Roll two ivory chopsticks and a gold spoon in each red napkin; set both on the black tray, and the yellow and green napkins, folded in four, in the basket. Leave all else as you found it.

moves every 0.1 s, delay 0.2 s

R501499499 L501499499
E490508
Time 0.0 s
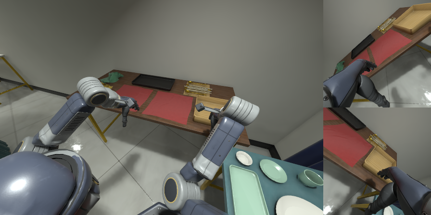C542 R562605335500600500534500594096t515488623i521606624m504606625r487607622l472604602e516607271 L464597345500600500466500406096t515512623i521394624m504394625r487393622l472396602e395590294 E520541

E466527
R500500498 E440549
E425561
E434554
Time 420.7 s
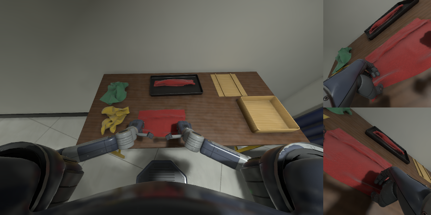C558 R529667312494600502501499600027t516528623i521568625m504572624r487568621l472570610e603616250 L469667314506600502499502400026t516471623i521431625m504428624r488432622l472430609e392607259 E500557

Rt500505499i500497499m500497500 Lt500496499i500503499m500503500r500502500
R501503500i500498500 Lt500495499i500503499m500503500l500502500
Rr500499500l500499500 L500503500i500503500m500503500r500502500l500502500
Rt500502500i500499500m500499501r500498500l500498500
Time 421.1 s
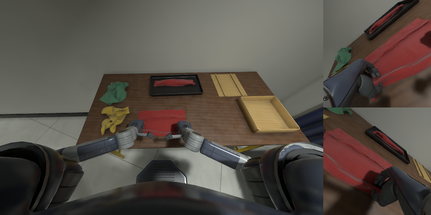C558 R529667312494600502501498600020t516532622i521565624m504569624r487565621l472568610e602616249 L469667314506600502498502400020t516468623i521435624m504431624r488435622l472432609e392607259 E500557

Rt500502500i500498500m500498501 Lt500498500r500502500l500502500
R501503499 Li500502500m500502501r500502500
Rt500502500i500498500m500498501r500498500l500498500 Lt500498500l500502500
R500503499i500498500m500498501 Lt500498500i500502500m500502501r500502500
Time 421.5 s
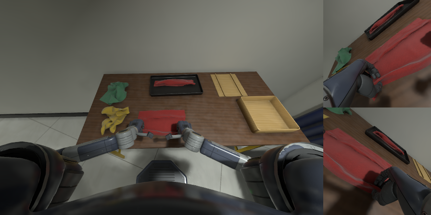C558 R529667312495600502501498600016t516534622i521563624m504567624r487564621l472566610e603616249 L469667314505600502499502400014t516465622i521437624m504434624r488437622l472435609e392607259 E500557

Rt500502500r500498500l500498500 Lt500498500i500502500l501502500
Rt500502500i500498500m500498501r500498500l500498500 Lt500498500m500502501r500502500
Ri500498500 Lt500498500i500502500r500502500l500502500
Rt499502500m500498501r500498500l500498500 Lt500498500m500502501r500502500l500502500
Ri500498500 Lt500498500i500502500r500502500l500502500
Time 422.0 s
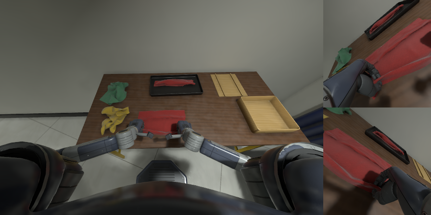C558 R529667312495600502501498600011t516537622i521561624m504565624r487561621l472563610e602616249 L469667314505600502499502400009t516462622i521440624m504436624r488439622l473437609e392607259 E500557

Rt500502500m500498501r500498500l500498500 Lm500502500r500502500l500502500
Rt500502500i500498500 Lt500498499i500502499r500502500l500502500
Rm500499501r500498500l500498500 Lm500502501l500502500
Rt500502500i500498500m500499501r500498500 Li500501500r500501500
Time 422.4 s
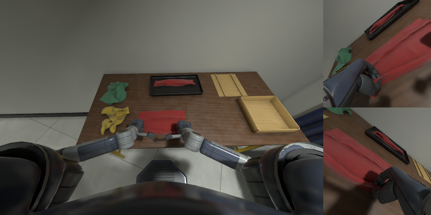C558 R529667312495600502501498600007t516539622i521558624m504562624r487559621l473561610e602616249 L469667314505600502499502400005t516460622i521442624m504439624r488442622l472440609e392607259 E500557

Rm500499501r500498500l500498500 L500502499
Rt499500500
Rt499498501r500498500l500498500 Lt500501501
Rt499497501i500501500 Lt500502501r500501500
Rt500502500i500499500m500499501 Lt500498500i500501500l500501500
Rt500503499i500498499 Lm500500501
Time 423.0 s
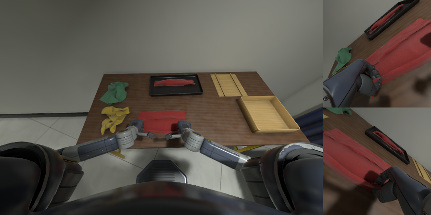C558 R529667312495600502501498600003t516541622i521556624m504560624r487555621l473557610e602616249 L469667314505600502498502400003t516460622i521443624m505441624r488444622l472442609e392607259 E500557

Rm500499500l500499500 Li500502500
R501503499t500503499i500497499m500499500r500499500 Lt500497499r500501500
Ri500497500 Lm500501500l500501500
Li500502499
hold
Rt500504499m500499501l500499500
Ri500497499
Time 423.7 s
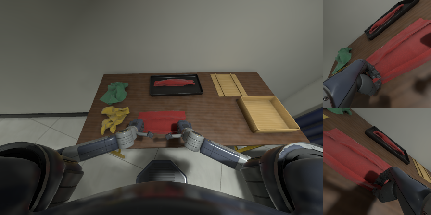C558 R529667312494600502501498600000t516541623i521555625m505557624r487554621l473556610e602616249 L469667314505600502499502400001t516459622i521444624m505442624r488445622l472444609e392607259 E500557

R501502498r500499500 L500501498
R501500499 L500500498
R500499499l500499500 L500498499
R500496499t500505498m500499500r500499500 L500496500
R500494499i500496499 L500494500
R500492501 L500492501
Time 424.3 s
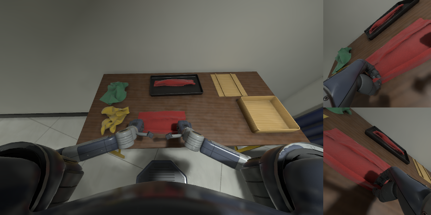C558 R529666312495600501501499600000t516541623i521555625m505557625r487553621l473555610e602616249 L469666314505600501498501400000t516458622i521444624m505442624r488445622l472444609e392607259 E500557

R500490503 L500491502
R500488506 L500490504
R501487509 L500488508
R501485512 L500487510
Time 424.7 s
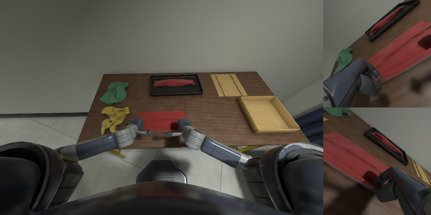C558 R529663313495600501501499600000t515541623i521555625m505556624r487552621l473554610e602616250 L469663315505600501499501400000t516458622i521444624m505442624r488445622l472444609e392606259 E500557

R501484513 L501486511
R501483514 L501486511
R501482516 L501485512
R501481518 L501484514
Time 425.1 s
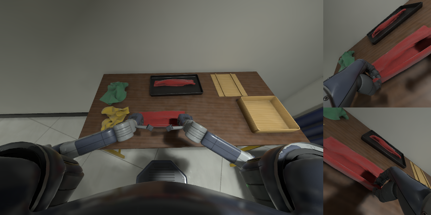C558 R529656319495600501501499600000t515541623i521555625m505556624r487552621l473554610e599618251 L469657320505600501499501400000t516458622i521444624m505442624r488445622l472444609e393606262 E500557

R501480520 L501484517500499500500e503497516
R501479522500499500500 L501484518e504497518
R501480524 L501484519
R501483524500499500500 L501486519500499500500
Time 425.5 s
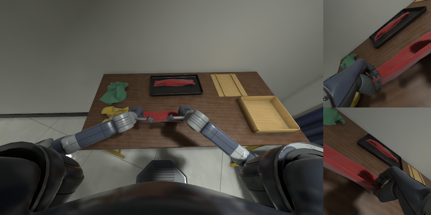C558 R529648327495600501501499600000t515541623i521555625m505556624r487552621l473554610e594621256 L470650327505600501499501400000t516458622i521444624m505442624r488445622l472444609e394606267 E500557

R502488524 L501490519
R502492524 L501494519
R501496523 L501497520
R501499523 L501499520500500500500
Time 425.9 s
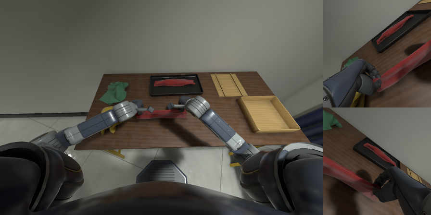C558 R530641338495600500500500600000t515541623i521555625m505556624r487552621l473554610e591621266 L470645335505600500500500400000t516458622i521444624m505442624r488445622l472444609e396604274 E500557

R501501523e501491518 L501500521
R502502522e502490517 L501500521
R502502521e500492514 L501500520
R501504519500500500500 L501502518500500500500
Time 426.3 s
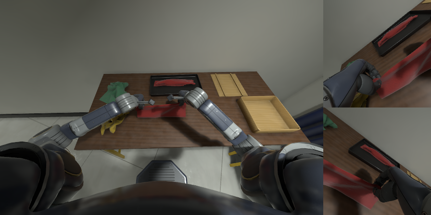C558 R530641348495600500500500600000t515542622i521555625m505556624r487552621l473554610e591617274 L470645345505600500500500400000t516458622i521444624m505442624r488445622l472444609e399603279 E500557

R501506518498500500500 L501504517498500500500
R501509517496500500500 L500507516496500500500e506493515
R501513517495500500500 L500510516494500500500
R501515516493500500500 L500512515493500500500
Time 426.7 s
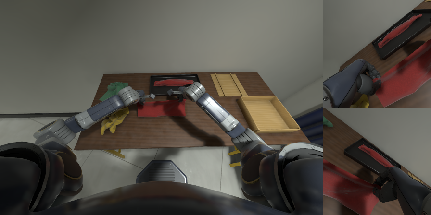C558 R531644357495600498500502600000t515542622i521555625m505556624r487552621l473554610e590614280 L471646353505600497500497400000t516458622i521444624m505442624r488445622l472444609e401602284 E500557

R501515514493500500500 L501513513493500500500
R500515512493500500500 L500513511493500500500
R500515510493500500500 L500512509494500500500
R500515509494500500500 L500512508494500500500
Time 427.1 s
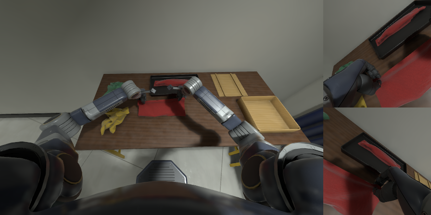C558 R531650363495599487500513599000t515542622i521555625m505556624r487552621l473554610e588611286 L471652359505599487500487401000t516458622i521444624m505442624r488445622l472444609e405599290 E500557

R500515508495500500500 L500513507494500500500
R500515507495500500500 L500513507495500500500
R501514507495500500500 L500512506495500500500
R501512506495500500500 L500510505495499500500
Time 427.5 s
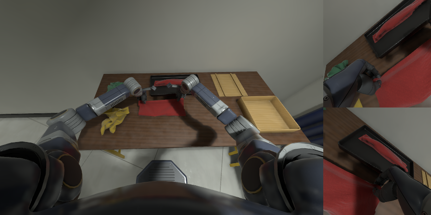C558 R531657367495597477500523597000t515542622i521555625m505556624r487552621l473554610e584609292 L471658363505597477500477403000t516458622i521444624m505442624r488445622l472444609e409599295 E500557

R500508503 L500507503497500500500
R500504501499500500500 L500504501499500500500
hold
L500500499500500500500
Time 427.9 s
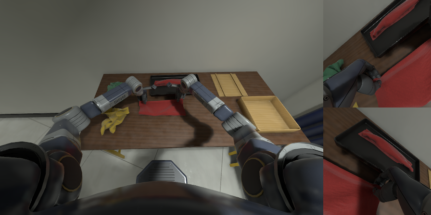C558 R531662369495596471500529596000t515542622i521555625m505556624r487552621l473554610e581607295 L471662365505596471500471404000t516458622i521444624m505442624r488445622l472444609e413599297 E500557

hold
R500500499 L500499499
Le500496503
hold
hold
